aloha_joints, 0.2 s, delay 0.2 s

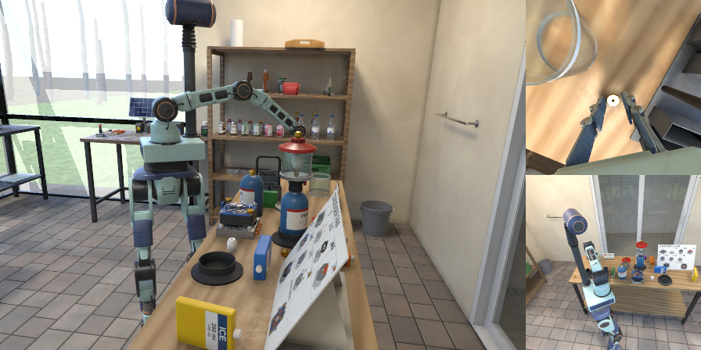R joints -89 71 -5 58 5 51 68, 71 643 27, 1 0 -100, 28 -96 1, 36. Torso joints 444. Base. Camera 1715 -202 573, -90 36 -26, 37 93 3
[-1.550, 1.247, -0.081, 1.007, 0.085, 0.894, 1.188, 0.26, 0.444, 0.000, 0.000, 0.000]

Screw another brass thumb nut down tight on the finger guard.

[-1.549, 1.250, -0.081, 1.000, 0.085, 0.898, 1.187, 0.13, 0.444, 0.000, 0.000, 0.000]
